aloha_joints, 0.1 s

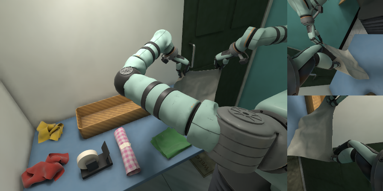R joints 92 72 -62 132 94 -103 79, 478 -174 1022, 18 -33 -93, 88 47 0, 0, tips 14 42 103, 18 50 105, 4 43 105. L joints 96 48 -64 84 147 -88 -31, 518 38 1022, 8 -3 -100, 35 94 0, 0, tips 11 -35 105, 15 -44 106, 3 -44 106. Torso joints 197. Base. Camera -24 461 1370, 77 -30 -56, -41 -91 -8
[1.672, 0.843, -1.113, 1.463, 2.563, -1.539, -0.549, 0.00, 0.011, -0.035, 0.105, 0.015, -0.044, 0.106, 0.003, -0.044, 0.106, 1.605, 1.259, -1.078, 2.309, 1.645, -1.791, 1.378, 0.00, 0.014, 0.042, 0.103, 0.018, 0.050, 0.105, 0.004, 0.043, 0.105, 0.197, 0.000, 0.000, 0.000]

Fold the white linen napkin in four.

[1.673, 0.810, -1.112, 1.406, 2.542, -1.540, -0.574, 0.00, 0.015, -0.057, 0.094, 0.017, -0.028, 0.099, 0.004, -0.036, 0.101, 1.583, 1.250, -1.076, 2.263, 1.616, -1.768, 1.335, 0.00, 0.013, 0.047, 0.101, 0.018, 0.043, 0.103, 0.004, 0.040, 0.103, 0.197, 0.000, 0.000, 0.000]
